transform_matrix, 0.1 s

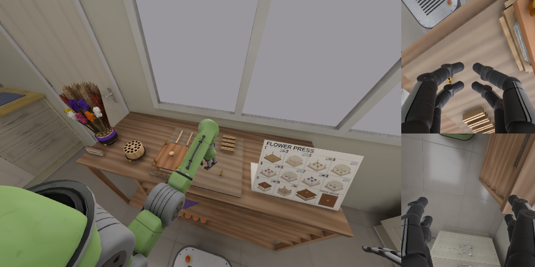R 237 -553 153, 0 0 -100, 98 22 0, 126, tips 18 -74 147, 18 74 147, -18 74 147, -18 -74 147. L 514 94 129, -1 0 -100, 55 84 0, 13, tips 18 15 146, 18 -15 147, -18 -14 146, -18 14 146. Base. Camera 112 19 757, 69 18 -70, 25 -97 0
right matrix: -0.220 0.975 -0.001 0.237 0.975 0.220 0.000 -0.553 0.000 -0.001 -1.000 0.153; gripper: 0.126; thumb: 0.018 -0.074 0.147; index: 0.018 0.074 0.147; middle: -0.018 0.074 0.147; ring: -0.018 -0.074 0.147
left matrix: -0.837 0.546 -0.011 0.514 0.546 0.838 0.005 0.094 0.012 -0.002 -1.000 0.129; gripper: 0.013; thumb: 0.018 0.015 0.146; index: 0.018 -0.015 0.147; middle: -0.018 -0.014 0.146; ring: -0.018 0.014 0.146
base: 0.000 0.000 0.000

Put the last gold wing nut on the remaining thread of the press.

right matrix: -0.220 0.975 0.000 0.237 0.975 0.220 0.000 -0.553 0.000 0.000 -1.000 0.153
left matrix: -0.886 0.463 -0.001 0.529 0.463 0.886 0.000 0.042 0.001 0.000 -1.000 0.126; thumb: 0.018 0.014 0.146; middle: -0.018 -0.014 0.147; ring: -0.018 0.015 0.146
